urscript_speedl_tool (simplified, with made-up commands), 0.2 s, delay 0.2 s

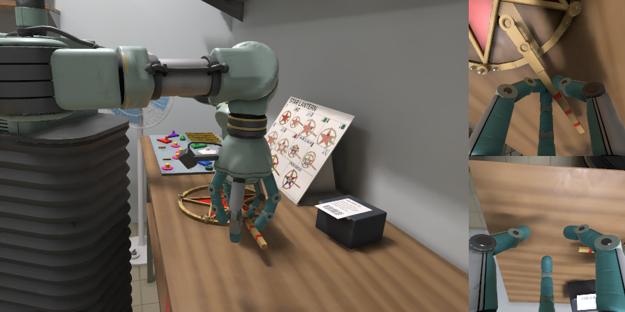R 25 268 529, 0 100 0, 18 0 98, 53, tips 0 -35 147, 30 17 147, -30 17 147. L 41 370 773, 11 99 4, 95 -12 28, 7, tips 0 17 147, 7 -5 144, -7 -5 144. Base. Camera 418, 2 28 96, 100 -6 0

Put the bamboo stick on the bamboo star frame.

right: speedl(in_tool([0.000, 0.000, 0.000, 0.00, 0.00, 0.00]), a=5)
right: rq_move(159)
right: set_thumb([0.000, 0.000, 0.000])
right: set_index([0.000, 0.000, 0.000])
right: set_middle([0.000, 0.000, 0.000])
left: speedl(in_tool([0.000, 0.000, 0.000, 0.00, 0.00, 0.00]), a=5)
left: rq_move(255)
left: set_thumb([0.000, 0.000, 0.000])
left: set_index([0.000, 0.000, 0.000])
left: set_middle([0.000, 0.000, 0.000])
set_base([0.000, 0.000, 0.00])
